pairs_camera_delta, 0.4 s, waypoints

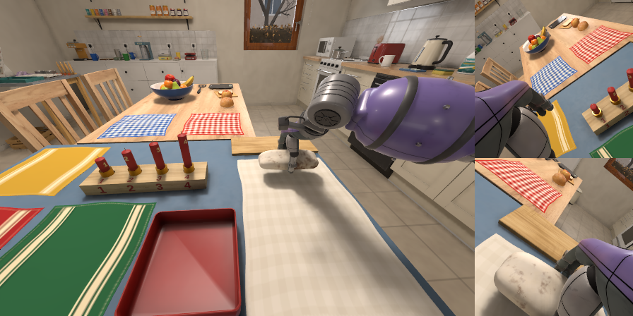R 144 4 479, 1 82 58, -7 -58 81, 69, tips 15 5 125, 21 89 126, 4 90 125, -12 88 122. L -431 -78 193, 0 82 57, 5 57 -82, 96, tips 15 12 123, 21 -106 124, 4 -106 125, -13 -107 122. Base. Camera 333, 0 -82 -57

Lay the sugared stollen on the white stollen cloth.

R: position x=+4 y=+35 z=-48 rotation rx=-0.3 ry=+0.0 rz=+0.0 grip=-15 thumb thumb_x=-2 thumb_y=+9 thumb_z=+0 index index_x=+0 index_y=-5 index_z=+0 middle middle_x=+0 middle_y=-2 middle_z=+0 ring ring_x=+0 ring_y=-2 ring_z=+0 | L: position x=+0 y=+0 z=+0 | base forward=+0 left=+0 turn_left=+0.0
